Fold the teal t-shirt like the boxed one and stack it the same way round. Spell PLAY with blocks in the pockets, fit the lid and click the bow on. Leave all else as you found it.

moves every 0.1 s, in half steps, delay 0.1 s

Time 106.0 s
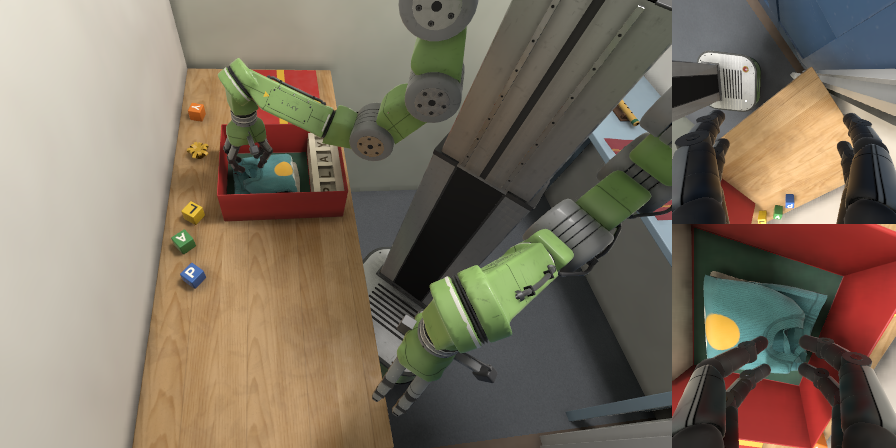C557 R463697423498600500409498458034t518475647i518525646m482525647r482475647e538646404 L548658286500600500445500416126t518574647i518426647m482426646r482574647e608622327

R511498502500468498500t500498500i500503500m500503500r500497500
R508498501502468498500
R506500501502468498500t500498500i500502500m500502500r500498500
R504500501500468498500
R504498501499468496500t500498500i500502500m500502500r500498500
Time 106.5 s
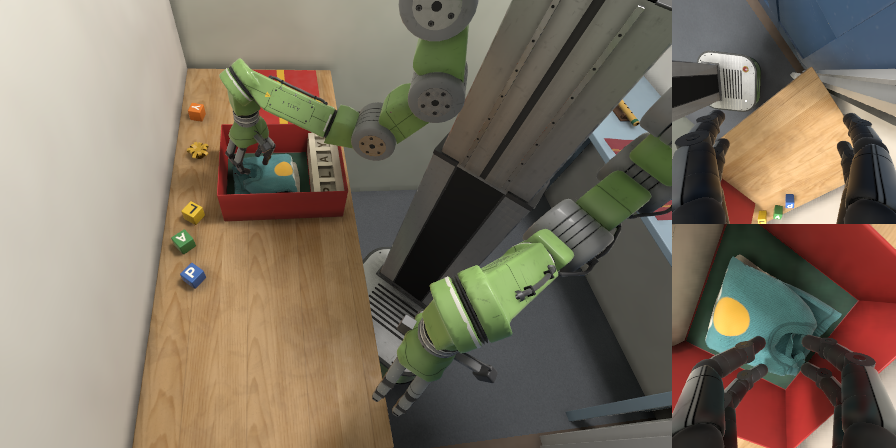C557 R465698423500600500425500433041t518472647i518528646m482528647r482472647e539645404 L548658286500600500445500416126t518574647i518426647m482426646r482574647e608622327

R504498501499468496500
R504500501497468496500t500498500i500502500m500503500r500497500
R504502501497468496500t500498500i500502500m500502500r500498500
R504502499499468494500t500498500i500502500m500502500r500498500
R504502499499468494500t500498500i500502500m500502500
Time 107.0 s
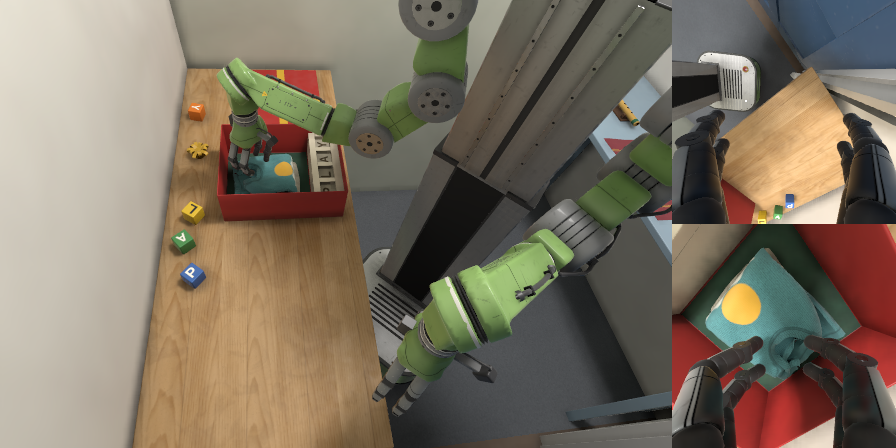C557 R466698423505600499451502413046t518469647i518531646m482531647r482469647e537643404 L548658286500600500445500416126t518574647i518426647m482426646r482574647e608622327

R502502502497470496500t500498500i500503500m500502500r500498500
R502504502497470496500t500498500i500502500m500502500r500498500
R504504501499468496500t500498500i500502500m500502500r500497500
R504504499499468496500t500498500i500502500m500502500
R504506499497468496500t500498500i500503500m500503500r500497500
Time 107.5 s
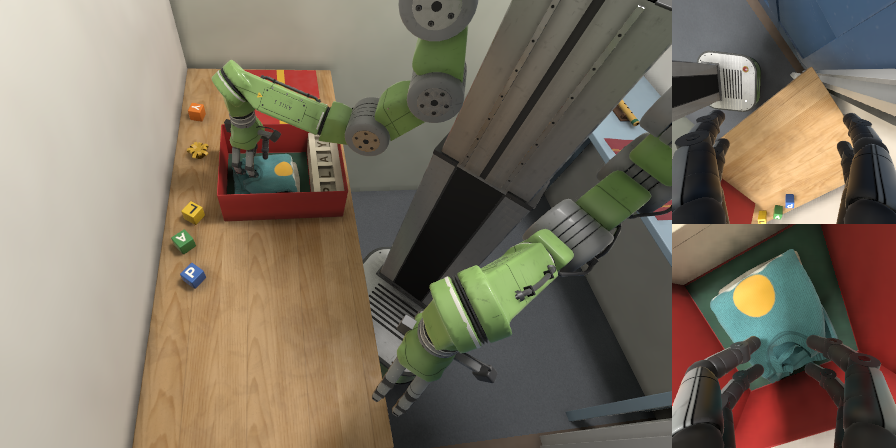C557 R466699423509600500475502403051t518466647i518533646m482533647r482467647e535643405 L548658286500600500445500416126t518574647i518426647m482426646r482574647e608622327

R502506502497468496500t500498500i500502500m500502500r500498500
R502506502499468496500t500498500i500502500m500502500r500498500
R502506500499472496500
R504506499499476496500i500502500m500502500
R502504502499480496500t500499500r500499500
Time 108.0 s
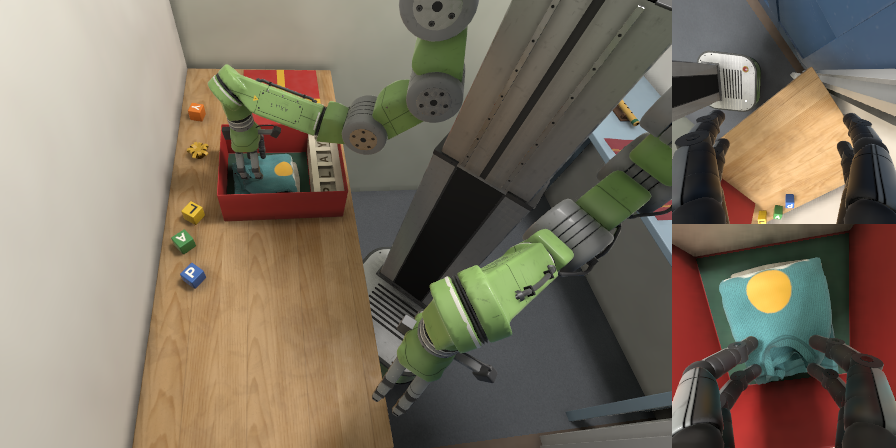C557 R466701423513599501502500400056t518464647i518536646m482536647r482464647e533642405 L548658286500600500445500416126t518574647i518426647m482426646r482574647e608622327

R502502502500484498500
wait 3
R502498500
hold
R502498498
hold
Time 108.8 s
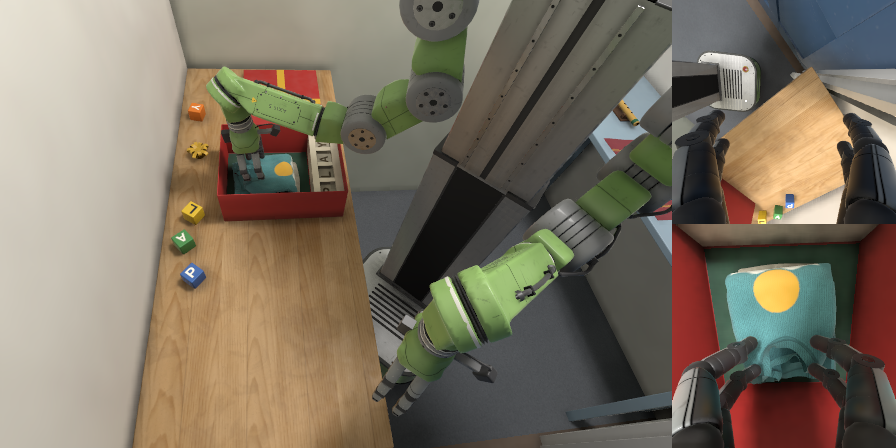C557 R466702423514599502511500401058t518463647i518537646m482537647r482464647e533641405 L548658286500600500445500416126t518574647i518426647m482426646r482574647e608622327

R504498499
hold
hold
R502510500
R502522500
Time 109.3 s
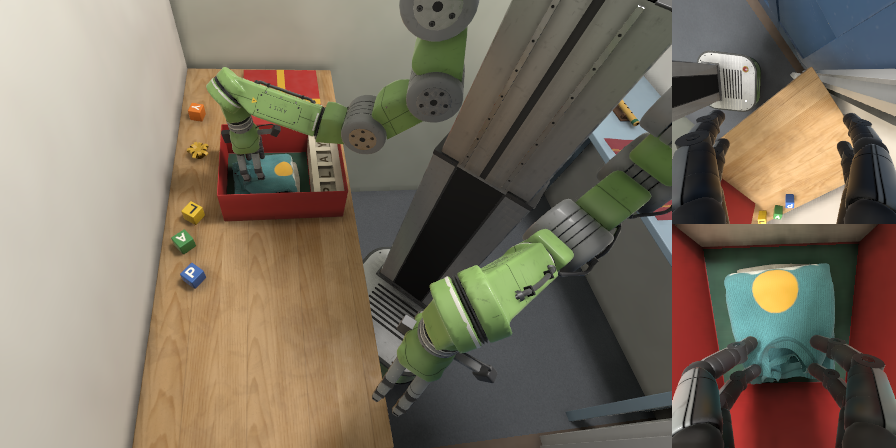C557 R466702423514599502511500401058t518463647i518537646m482537647r482464647e533641405 L548658286500600500445500416126t518574647i518426647m482426646r482574647e608622327

R502528500
R502526500
R502522500
R500514500t500498500i500502500m500502500r500497500
R498506500
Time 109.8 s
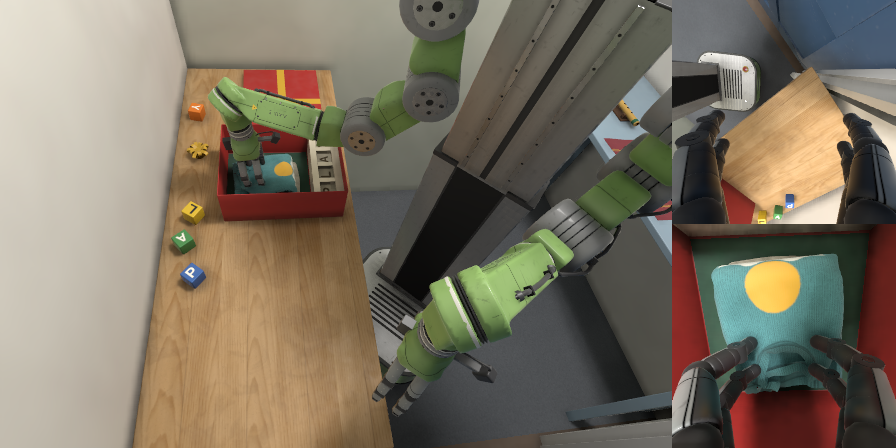C557 R466708423514599502511500401058t518463647i518537646m482537647r482464647e533643405 L548658286500600500445500416126t518574647i518426647m482426646r482574647e608622327

R496502499t500497500i500502500m500503500
R494500499t500496500i500504500m500504500r500497500
R492500499t500497500i500503500m500503500
R490502500t500496500i500505500m500504500r500495500
R489502498t500498500i500503500r500497500
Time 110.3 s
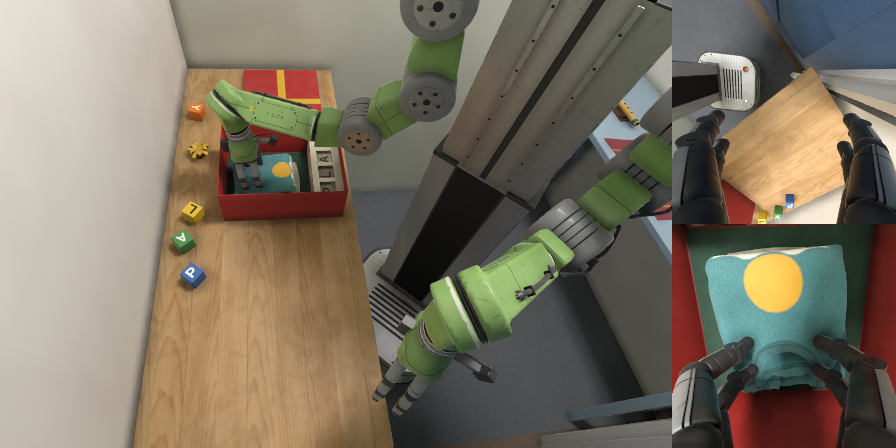C557 R464710422514599502511500401065t518459647i518540646m482541647r482460647e531643405 L548658286500600500445500416126t518574647i518426647m482426646r482574647e608622327

R489500498t500495500i500505500m500505500r500495500
R490500500t500498500i500503500m500503500r500498500
R494502499t500494500i500506500m500506500r500494500
R494500499t500496500m500504500
hold
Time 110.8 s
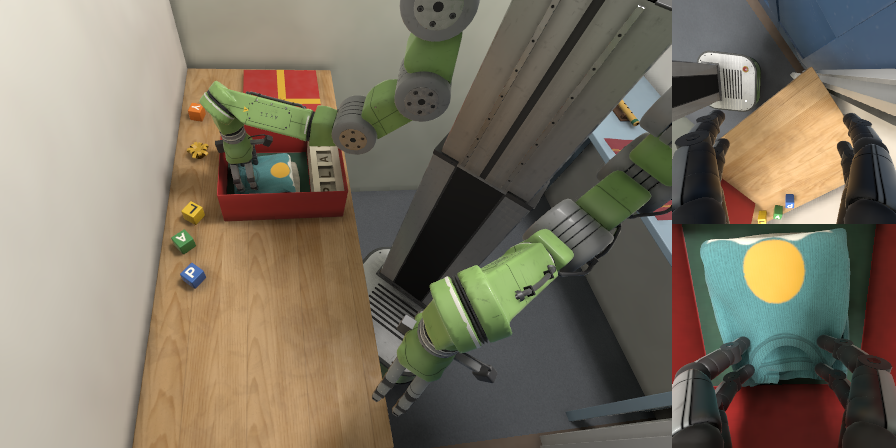C557 R461711422514599502511500401075t518454647i518545646m482546647r482455647e528643406 L548658286500600500445500416126t518574647i518426647m482426646r482574647e608622327

hold
hold
R502496500
R502484500
R502470502
R506454501499500504500
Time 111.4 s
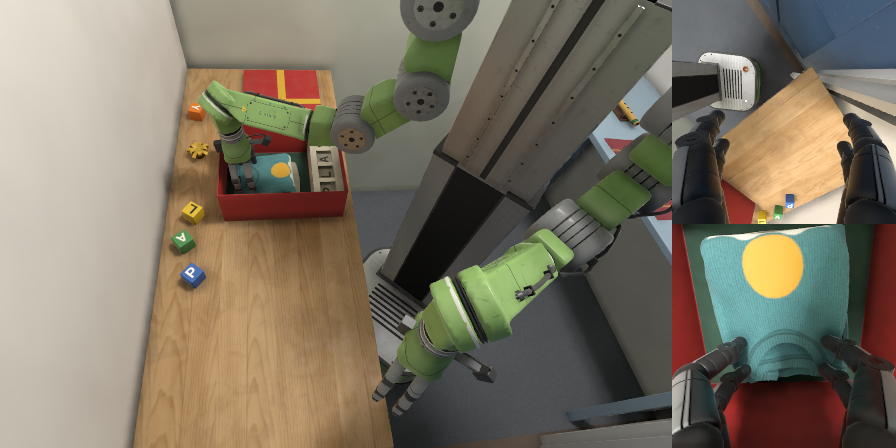C557 R460709422514599502511500401081t518451647i518549646m482548647r482451647e527643406 L548658286500600500445500416126t518574647i518426647m482426646r482574647e608622327

R509444503499500508500
R514440501498500511500
R516442501498500513500
R512462500e520488496 Le500502500
hold
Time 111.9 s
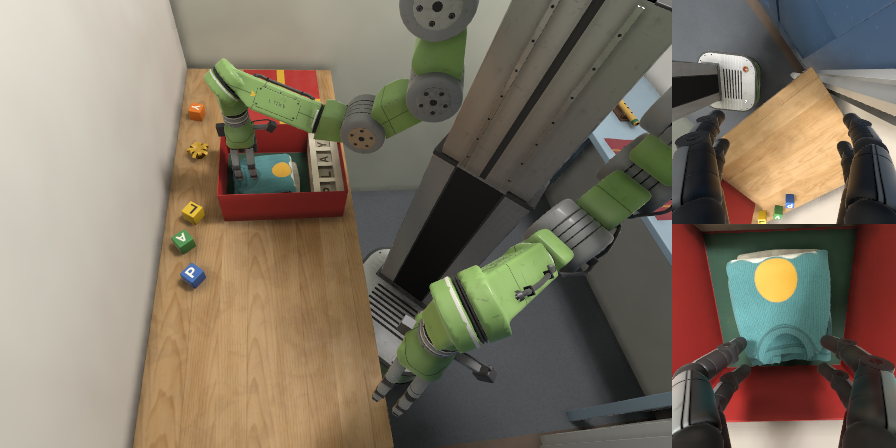C557 R462695422505600501511500401082t518451647i518549646m482548647r482451647e534640405 L548658286500600500445500416126t518574647i518426647m482426646r482574647e608622327

hold
hold
hold
hold
R505488503498494502500t500498500i500502500m500502500r500498500
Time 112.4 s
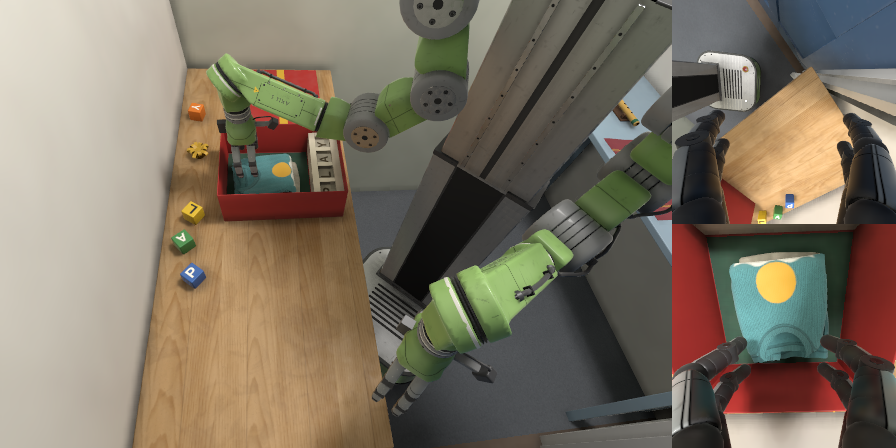C557 R462694422505600501511500401082t518451647i518549646m482548647r482451647e534640405 L548658286500600500445500416126t518574647i518426647m482426646r482574647e607622327

R505476503499488504500
R505462503499482504500t500496500i500504500m500505500r500496500
R505456503499478504500t500498500i500502500m500502500r500498500
R505460505499472504500t500495500i500506500m500506500r500494500
R503468508499470504500t500499500i500502500m500501500r500498500
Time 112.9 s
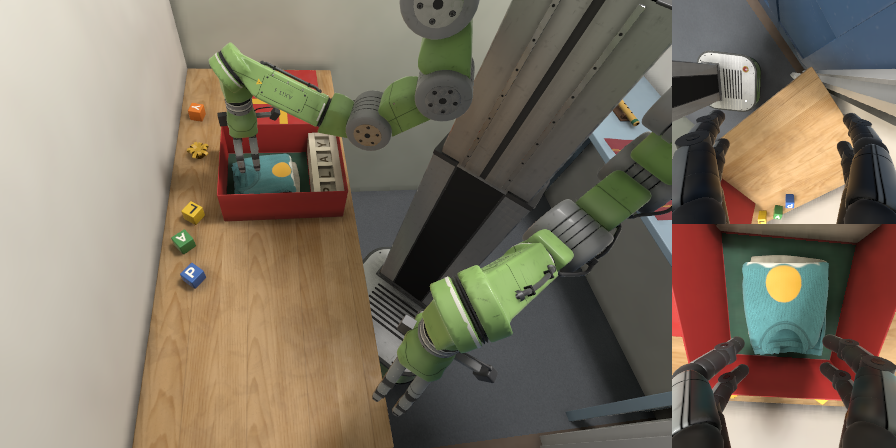C557 R463687423502600500525500403088t518448647i518552646m482552647r482448647e536637405 L548658286500600500445500416126t518574647i518426647m482426646r482574647e607622327

R501476508498468502500t500495500i500506500m500506500r500494500
R501482508500468502500t500499500i500501500m500501500r500499500
R501486508500468500500t500494500i500505500m500506500r500495500
R501488508500466500500t500499500i500501500m500501500r500499500
R501486508500466500500t500494500i500506500m500506500r500495500
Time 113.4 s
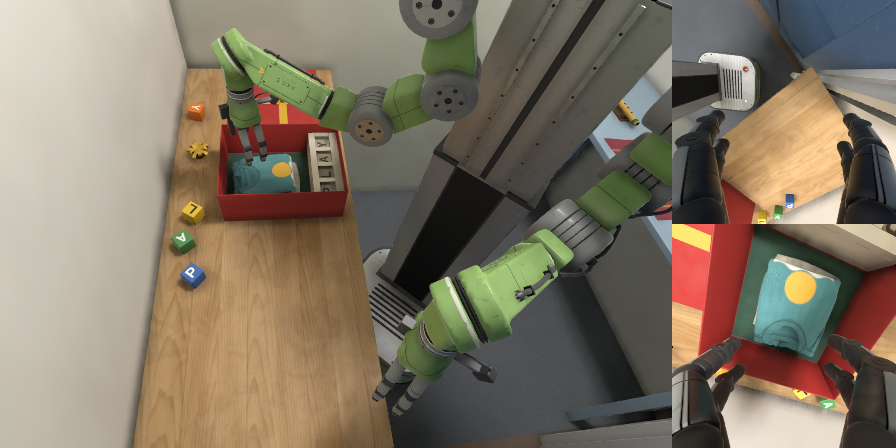C557 R463682424500600500550500413097t518444647i518556647m482556647r482443647e536635405 L548658286500600500445500416126t518574647i518426647m482426646r482574647e607622327

R501488508500468500500t500499500i500502500m500501500r500498500
R501488508500468500500t500495500i500506500m500506500r500494500
R499490508500468500500t500499500i500501500m500502500r500498500
R499490508500468500500t500495500i500505500m500505500r500495500
R499490508500468502500t500498500i500502500m500502500r500499500
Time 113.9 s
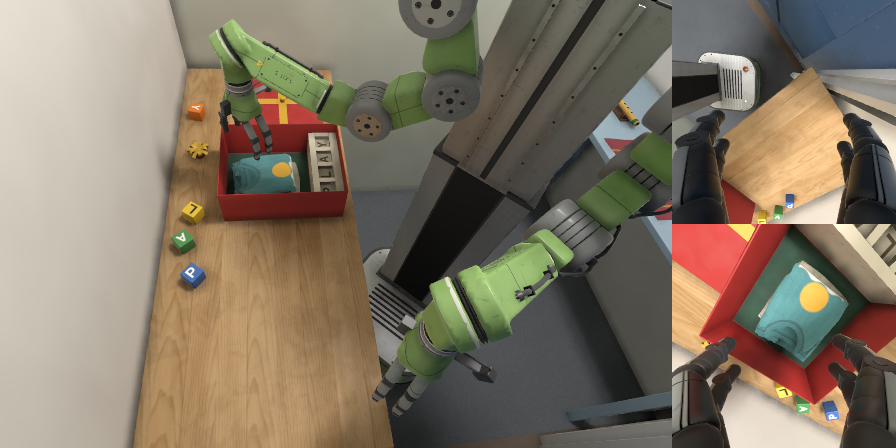C557 R462679426500600500573499432109t518438647i518562647m482562647r482438647e534632406 L548658286500600500445500416126t518574647i518426647m482426646r482574647e607622327

R499492508500468500500t500495500i500505500m500505500r500495500
R499494508500468500500t500499500i500502500m500502500r500498500
R500494510500468500500t500495500i500505500m500505500r500495500
R498494511500466502500t500498500i500502500m500501500r500498500
R498494511500466502500t500495500i500504500m500504500r500496500
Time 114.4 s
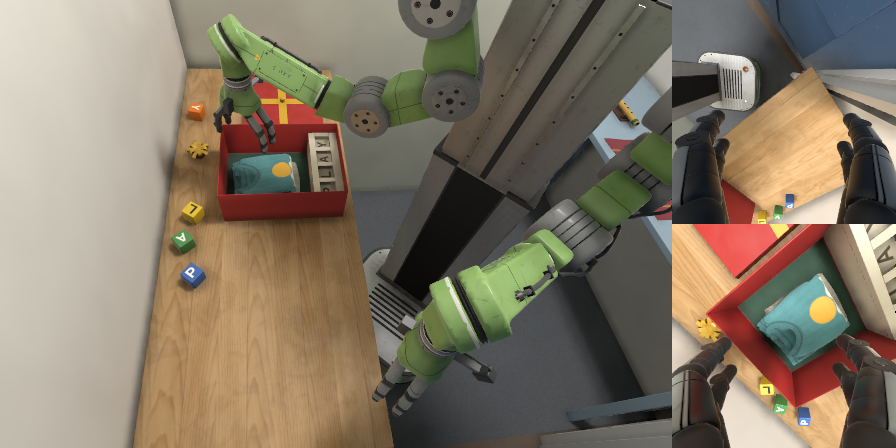C557 R461678429500600500590499457118t518433647i518567647m482567647r482433647e533630406 L548658286500600500445500416126t518574647i518426647m482426646r482574647e607622327

R498494511500468500500t500498500i500502500m500502500r500498500
R497496509500472500500t500496500i500504500m500504500r500496500
R497498509500474500500t500498500i500502500m500502500r500498500
R497498507500478500500t500498500i500502500m500502500r500498500
R499498506500484500500i500501500m500501500r500499500
